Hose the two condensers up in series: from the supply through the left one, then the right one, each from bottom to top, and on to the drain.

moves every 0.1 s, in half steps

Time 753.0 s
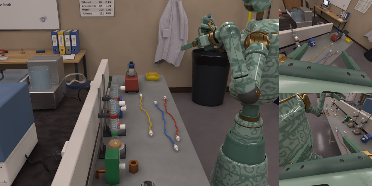C521 R615567674490543410402481502110e663594752 L561559565436540566571497571110e622604516

hold
B501501502
B505503507
B510505513
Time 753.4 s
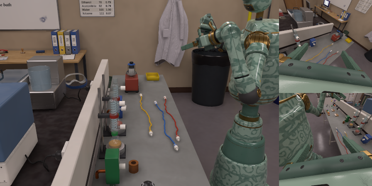C521 R613566673491543410402481500110e661594752 L561559563435540565570497572110e622604515

B515508519
B519511525
B522513531
L499500498 B525514535
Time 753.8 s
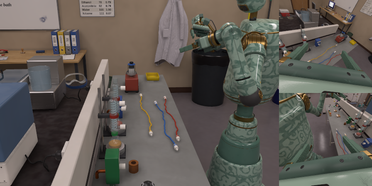C521 R600567665499543410402481492110e644594748 L556559552430540559564497577110e622604510

B528516538
B530518541
B531518543
B531518543
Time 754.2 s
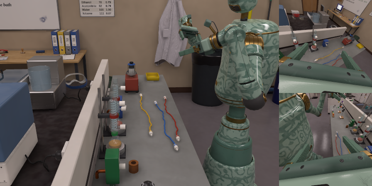C521 R580567652510543410404481480110e615594740 L551560534423540550553497584110e622604501

B531518542
R503498501 B529518540
B527516538
B525514534
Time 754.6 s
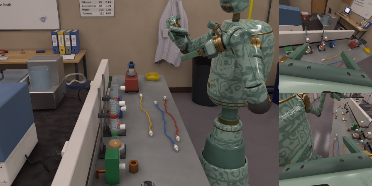C521 R564567637521543412407481469110e587594728 L549560517418540541543497590110e623604492

B522512529
B517510524
B513508518
B508505511
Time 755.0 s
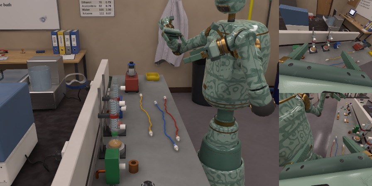C521 R556567628527543414409481463110e570594720 L549560507415540535537497593110e625604486

B504502505
hold
hold
hold
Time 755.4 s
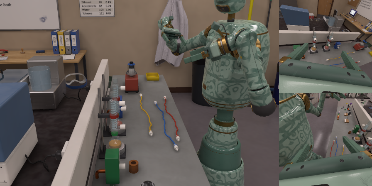C521 R555567628527543414409481462110e568594719 L549559507415540535537497593110e625604486

hold
hold
Le519492494
Le540480487
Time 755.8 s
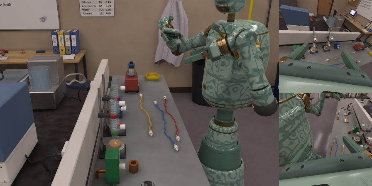C521 R555567628527543414409481462110e568594719 L549559506415540535537497593110e626603485

Le548474485
Le549472487
Le548470490
Le546468490
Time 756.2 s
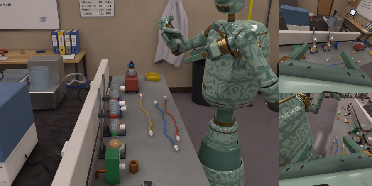C521 R555566628527543414409481462110e568594719 L549559506415540535537497593110e637597482

Le542466492
Le541466493
L500498500e539464494
Le537464494
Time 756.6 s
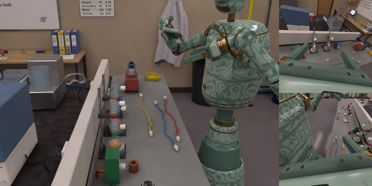C521 R555567628527543414409481462110e569594719 L549559506415540535537496593110e646589480

Le535462495
Re500494504 Le531466497
Re507472525
Re512448543
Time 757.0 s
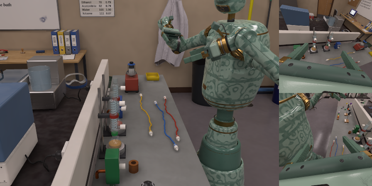C521 R555567627527543414409481462110e569591721 L549559506415540535536496593110e652582480

Re514438546
Re514438542
Re516438537
Re517440532
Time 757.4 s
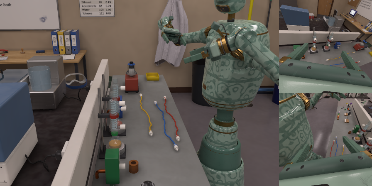C521 R555566627527543414409481462110e572578730 L549559506415540535536496593110e652583480

Re513442525
Re511446519
Re512448517
Re513446514
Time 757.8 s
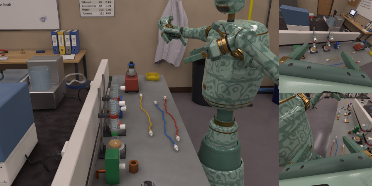C521 R555566627527543414409481462110e575566734 L549559506415540535536496593110e652583480

R501500502501500502500e511450510
Re510454509
Re510456507
R487506499498504496460 L496500506503506501460
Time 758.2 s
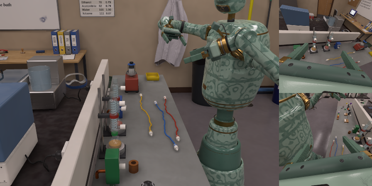C521 R555567628527543414409481463110e577556736 L549559506415540535537496593108e652583480

R469516499493510490460 L489504516511514504460
R445534499488520483460 L479510521518520507460
R423554499485530481471 L466514522528524509475
R411568498486538478500 L454522514538522511500
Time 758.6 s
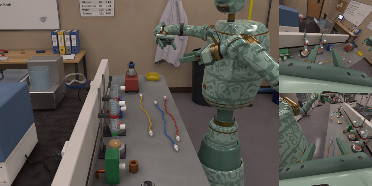C521 R542575627516531406402491480070e577561736 L543562511421528554552484584045e649585480

R411578498489544476500e499532498 L445534499544512511500
R414584499493546479500 L438554484548500505500
R419586501494546481500 L436576474549490496500
R425584503494548481500 L438594473545482489500
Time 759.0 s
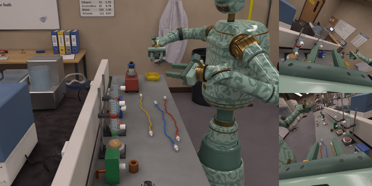C521 R523593627489525404401507513045e576569735 L529575507419506559551456574045e643593481

R430582505495548480500 L442608478541478484500e486538517
R437578506497548479500 L449616488539476478500e488534516
R442574508496550482500 L455620503537476475500
R447568513496550482500 L461620520537476475500
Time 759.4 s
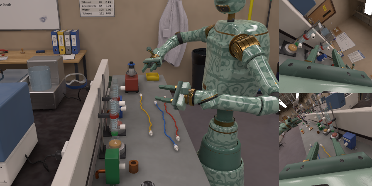C521 R509610628459526413414521547045e574576732 L518600506411505546530429564045e639601485

R451564518496548482500 L464616536537478475500
R456558520496548482500 L465604555540478476500
R460554524496550482500e488520483 L466586572540478478500
R465550529496550482500e490524483 L467566583542476481500
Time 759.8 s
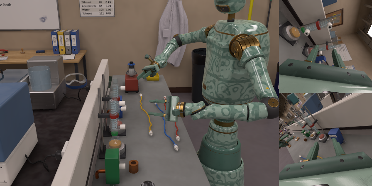C521 R500623633435531431440534572045e571579729 L510621519406508533507410543045e634607489

R470548531496548482500 L468544589541476484500
R474544536497548484500 L469530588540474482500
R478542538497548484500 L472526580537470479500
R481540541497550484500 L479530575529470472500
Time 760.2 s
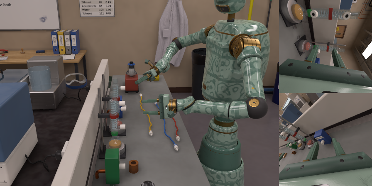C521 R494632639421539453469541586045e570585725 L504627535403512519491402518045e619607489

R486538543499550483500 L487538569521474464500
R491536548499548483500 L495548562511478456500
R495536548501548482500 L503554556505484452500
R498536549501548482500 L510558548497490449500
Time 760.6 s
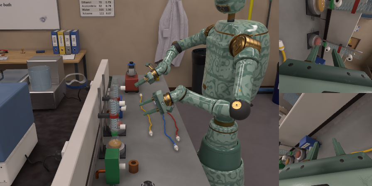C521 R492641651415551487511543590045e569591721 L502639550410544504456410504045e606614497

R502534549503548481500e489518476 L516560541492496449500
R505532550504548479500 L521558537489500450500
R507530550504548479500 L522554534486500449500
R509532551504546479500 L521550528486502449500
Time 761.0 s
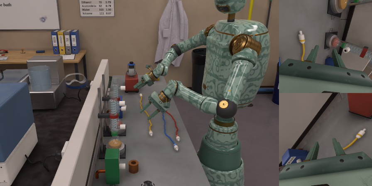C521 R493649662425564517548536580045e567595716 L506651558433574498426434512045e595616506

R510530548504546479500 L519546522484502450500
R511526545505546478500 L518542516482498451500
R512526543505546478500 L514536511481494454500
R513526538504546479500 L511532504480490454500
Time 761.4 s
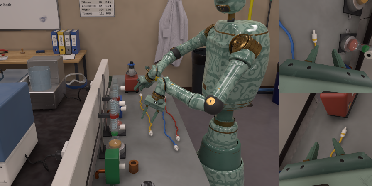C521 R495655672446574541577523559045e565599709 L509660561463592486408465517045e584617518

R513528534504546479500 L509526500477484458500
R516528530504546479500e480510454 L507520497473478464500
R516528526504546480500 L508516494472474471500e454486573
R516524521503540483500 L511510495471474478500e463484565
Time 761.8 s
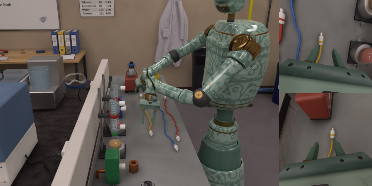C521 R498662678475579557595508530045e561602699 L511665560492593464400493504045e574615534

R515520515502534486500 L511504495473476484500
R514516511504528489500 L510500498477480488500
R510512509503522492500 L508498499482486493500
R508508503502514495500 L505498498488492497500
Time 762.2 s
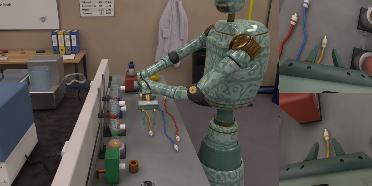C521 R501666680493579561599500511045e559604692 L513665560505586449400500491045e570613546

R504502500 L504498498496496500500
L502498499
hold
hold
hold
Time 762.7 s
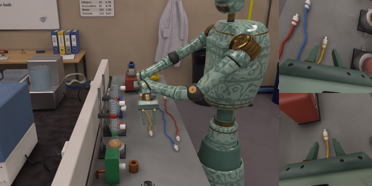C521 R501666680494579561600500510045e559604691 L513665560505585448400500490045e569613547

R500510515498500501492 L503514488500500500492
R501522532 L507528477
R501530537 L510534474
R501532532 L507532477
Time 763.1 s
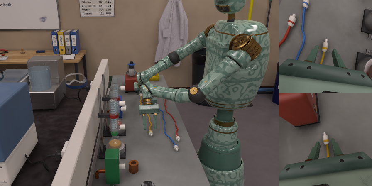C521 R501671686494579561600500509037e560604693 L514671555505585448400500490045e571614544

R501526526 L504528480
R499518518 L502520486
hold
R501502502 L501502497
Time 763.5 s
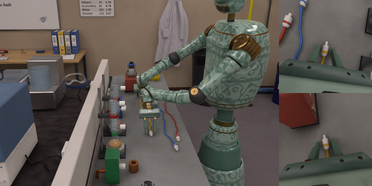C521 R501674690494579561600500510037e561605693 L514675553505585448400500490037e571614542

hold
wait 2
R500498500500500500463 L500498500500500500463
hold
hold
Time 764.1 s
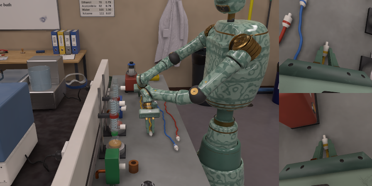C521 R501674690494579561600500510017e561605693 L514674553505585448400500490016e571614542

hold
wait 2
R502482499500498500500 L503482501
R500452500 L500452500500502500500
R500424496500490500500 L500434500500512500500
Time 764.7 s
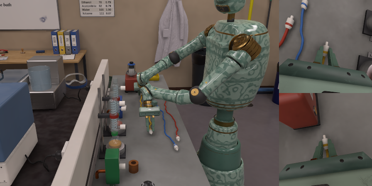C521 R501670690493579561599500511016e561604696 L514670553505586448400500491016e572615541

R499406487500478500500 L500430500500524500500
R500406476500468500500 L499444498498534501500
R503416463502464499500 L499466498497538499500
R505434452502464499500 L499484498499538498500
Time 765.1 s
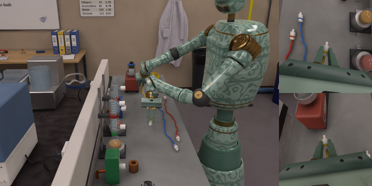C521 R501650685480579558595501532016e562599705 L514658553492585448401500514016e574616535

R506450445499466498500e492482506 L500496500500538500500
R509462437499464498500 L502500499500538500500
R511472432500464500500 L502500499500538500500
R514484424500464500500 L504498500502538499500
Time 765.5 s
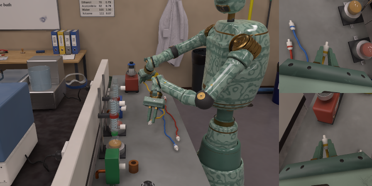C521 R503642671465579551583500556016e560597705 L514658553478585452409500542016e576615527

R515492421500464500500 L504494500502538499500
R518498418500464500500 L504492500502538499500
R519504415500464500500 L505488502500536500500
R520508412499464498500 L507484501500536500500
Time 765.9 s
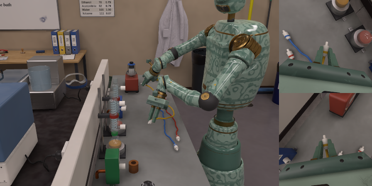C521 R506641654453579540564500576016e559599699 L515656553466585461425500566016e579612518

R522508411499464498500 L507480501500538500500
R523508409498464501500 L507478501500538500500
R523508409498464501500 L510478502502538499500
R524506411500464500500 L510478502502538499500
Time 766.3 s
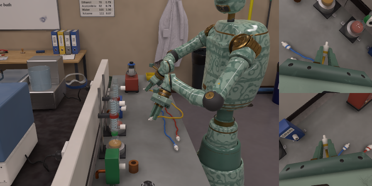C521 R511643634444579526542500591016e557601691 L517652553456585472447500585016e582608508

R525504410499464498500 L508478503500538500500
R524502411497464499500 L508480503500536500500
R522496411498464501500 L508484503500536500500
R516492418500466500500 L505490502502536499500
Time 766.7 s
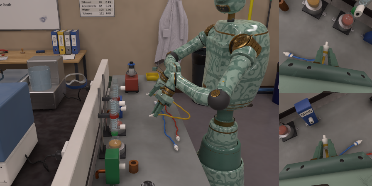C521 R516643614439579510515500599016e555602681 L519648554450585485472500596016e585603501

R510490430500470500500 L503496503502534499500
R502492446499474498500 L501500502500526500500
R492494467497482499500 L496504502500518500500
R488498483498490501500 L494504501500512500500
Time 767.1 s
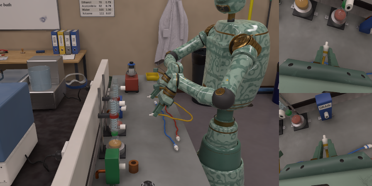C521 R516642602439579498497500600016e553600676 L519648554448585496493500600016e587600496

R493500494
R499498498500498500500
hold
hold
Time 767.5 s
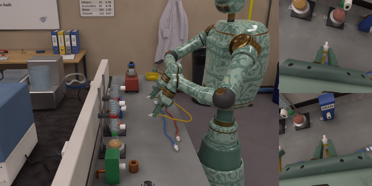C521 R516642601439579496494500600016e553599676 L518648554448585497495500600016e588600496

hold
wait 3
B500502500
B501507500
B502515500
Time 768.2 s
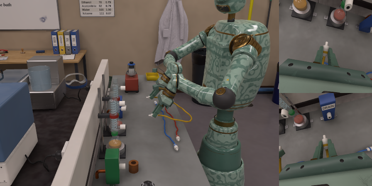C521 R515642600438579496494500600016e553599674 L518648553448585497495500600016e587600494

B503523500
B504531500
B505538500
B506543500
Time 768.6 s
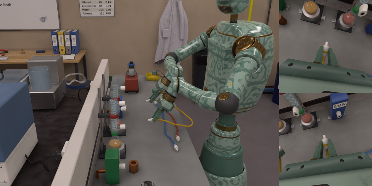C521 R514642585439579496494500600016e552599662 L517648538448585497495500600016e586600482

B507548500
B507552500
B507555500
L502500499 B507557500
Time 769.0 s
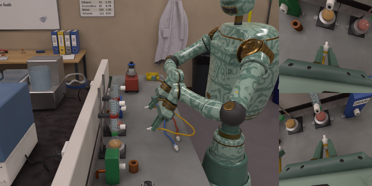C521 R512642562439579496494500600016e550599639 L515648515448585497495500600016e585600459

B508558500
B508557500
B507555500
B507552500
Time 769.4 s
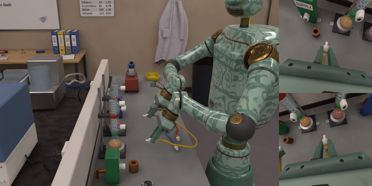C521 R510642540439579497494500600016e548599614 L513649493448585497495500600016e583600434

B507549500
B506544500
B505538499
B504531500
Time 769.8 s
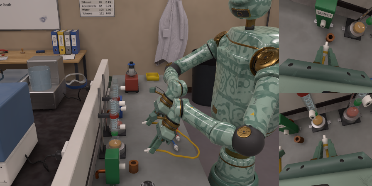C521 R509642519439579497494500600016e546599595 L511649472448585498495500600016e581600415

B503524500
B502516500
B501509500
hold
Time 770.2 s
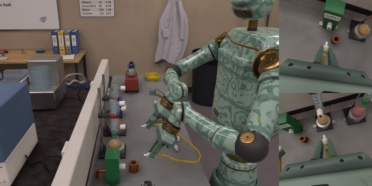C521 R508642512439579497494500600016e546599587 L511649465448585497495500600016e580600407

hold
hold
hold
hold
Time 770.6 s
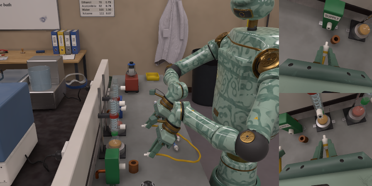C521 R508642513439579496494500600016e546599587 L511648466448585497495500600016e580600407

R482500499 L485520500
R462500497 L470542500
R450500496 L456554500501502502500
R450500496 L452554500
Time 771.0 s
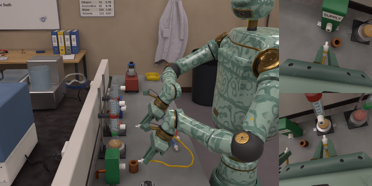C521 R500642512439579497494500600016e544597586 L504658466448585498496500600016e579603410

R462500497499500503500 L458538499
R473498499 L467518499
R487498501 L480504500
R496498500 L493500499498500501500
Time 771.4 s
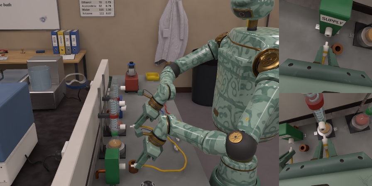C521 R495642512438578496494500600016e544596585 L498662466447585498496500600016e576604414

hold
hold
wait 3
L496498500
L488498499
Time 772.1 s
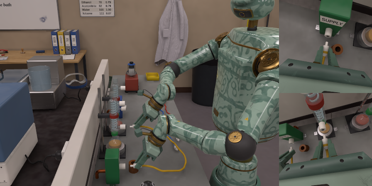C521 R495642512438578496494500600016e544596584 L497662466447585498496500600016e576604415

L484500498500502500500
L484500498
L487500499
L488498499
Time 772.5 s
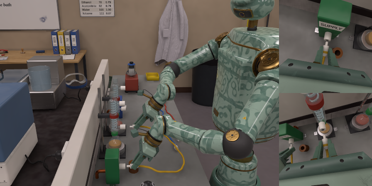C521 R495642512438578496494500600016e544596584 L493662465447585498497500600016e574604416

L488498499
L488498499
L487498499
L482498499
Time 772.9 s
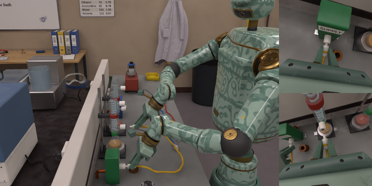C521 R495642512438578496494500600016e544596584 L491662465448585498497500600016e572604417

L476498500
L471498500
L469500499
L466500498
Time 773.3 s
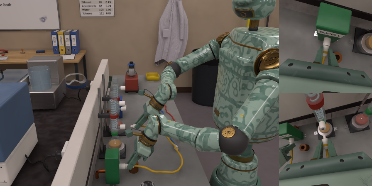C521 R496642512437578496494500600016e544596584 L489662465449586498497500600016e570603419

L471500498
L473500499
L482500499
L493498499
